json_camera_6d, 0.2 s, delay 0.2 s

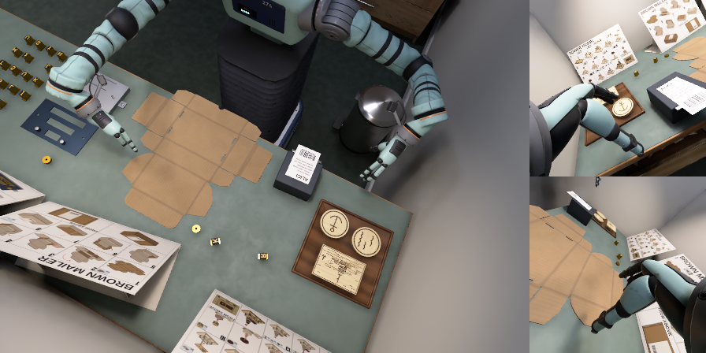R -401 -105 958, 9 41 91, 71 61 -35, 60, tips 13 -11 103, 13 88 104, 5 37 63. L 295 -39 954, -43 26 86, 38 -81 44, 81, tips 13 10 103, 18 -89 104, 3 -89 105. Base. Camera 1022, 8 -35 -93
{"right": {"position": [-0.401, -0.105, 0.958], "rotation": [0.699, -0.674, 0.238, 0.709, 0.613, -0.348], "gripper": 0.060, "thumb": [0.013, -0.011, 0.103], "index": [0.013, 0.088, 0.104], "middle": [0.005, 0.037, 0.063]}, "left": {"position": [0.295, -0.039, 0.954], "rotation": [-0.817, -0.518, -0.253, 0.380, -0.814, 0.440], "gripper": 0.081, "thumb": [0.013, 0.010, 0.103], "index": [0.018, -0.089, 0.104], "middle": [0.003, -0.089, 0.105]}, "base": [0.000, 0.000, 0.000]}

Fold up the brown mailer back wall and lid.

{"right": {"position": [-0.401, -0.105, 0.959], "rotation": [0.699, -0.675, 0.237, 0.709, 0.613, -0.348], "gripper": 0.060, "thumb": [0.013, -0.010, 0.103], "index": [0.013, 0.089, 0.104], "middle": [0.005, 0.036, 0.063]}, "left": {"position": [0.175, 0.026, 0.980], "rotation": [-0.650, -0.661, -0.376, 0.496, -0.743, 0.449], "gripper": 0.081, "thumb": [0.013, 0.010, 0.103], "index": [0.018, -0.089, 0.104], "middle": [0.003, -0.089, 0.105]}, "base": [0.000, 0.000, 0.000]}
